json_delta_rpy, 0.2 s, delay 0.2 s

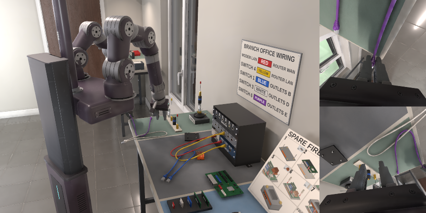R 399 -76 130, 30 20 -93, -55 83 0, 32. L 417 244 33, 52 21 -83, -82 41 -41, 12. Base. Camera -516 -1047 735, 63 68 -38, 73 -69 -2

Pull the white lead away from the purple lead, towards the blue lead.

{"right": {"position": {"x": 4.5, "y": -2.7, "z": 0.1}, "rotation": {"roll": 0.1, "pitch": 0.0, "yaw": 1.4}}, "left": {"position": {"x": -2.6, "y": -2.6, "z": 0.4}, "rotation": {"roll": 0.0, "pitch": 0.0, "yaw": 1.3}, "grip": 0.00}, "base": {"forward": -2.7, "left": 11.5, "turn_left": -1.2}}
